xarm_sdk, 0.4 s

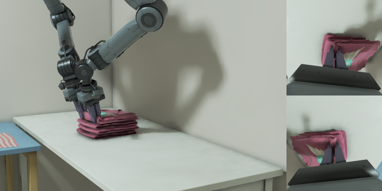R 192 -41 83, 27 11 -96, -96 0 -28, 12. L 191 70 83, 28 -11 -95, 96 0 28, 10. Base. Camera -631 -1607 437, 55 82 -15, 83 -56 0
right.set_servo_cartesian([191.8, -40.5, 83.5, -163.9, 5.8, -88.2])
right.set_gripper_position(107)
left.set_servo_cartesian([191.1, 69.9, 82.9, 163.7, 6.1, 88.1])
left.set_gripper_position(94)
base.move(0.0, 0.0, 0.0)

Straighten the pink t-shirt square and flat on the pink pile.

right.set_servo_cartesian([191.6, -40.5, 82.7, -163.8, 5.7, -88.1])
right.set_gripper_position(60)
left.set_servo_cartesian([191.6, 70.7, 83.1, 163.6, 6.1, 88.1])
left.set_gripper_position(67)
base.move(0.1, 0.0, 0.0)
